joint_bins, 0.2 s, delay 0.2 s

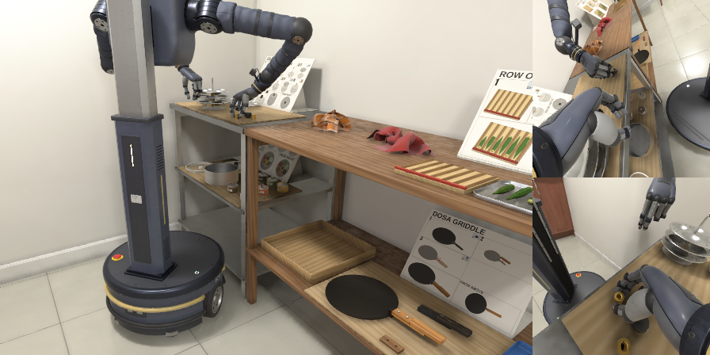R joints 58 79 -99 115 119 -46 -58, 266 -251 877, -41 11 -90, 26 97 0, 16, tips 15 31 124, 24 62 125, 7 62 125, -10 41 66, -21 39 59. L joints 45 33 -68 121 72 -69 -28, 329 0 937, 0 0 -100, 23 97 0, 21, tips 15 -28 124, 24 -65 126, 7 -65 126, -9 -40 66, -21 -39 60. Torso joints 773. Base. Camera -1332 -841 1168, 91 26 -33, 28 -96 2

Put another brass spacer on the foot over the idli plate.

130 130 129 131 127 126 131 0 128 129 127 128 126 127 128 126 127 128 128 127 129 128 127 128 128 128 128 128 128 128 58 128 128 128 128 128 128 128 128 128 128 128 128 128 128 128 128 128 128 128
